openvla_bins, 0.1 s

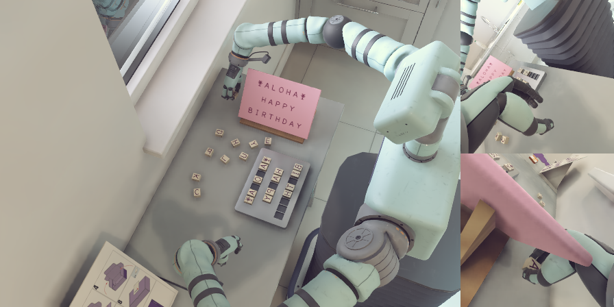R 11 -195 1652, 5 49 87, -59 72 -37, 17, tips 13 23 105, 17 52 105, 3 53 105. L -2 271 1324, 6 49 87, -68 65 -32, 32, tips 13 -17 104, 18 -61 105, 3 -62 105. Base. Camera 1403, -6 -49 -87

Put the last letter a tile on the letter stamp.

126 132 112 128 128 128 8 128 128 128 128 128 128 128 128 128 128 128 128 128 128 128 101 128 128 128 128 128 128 128 128 128 128 128 128
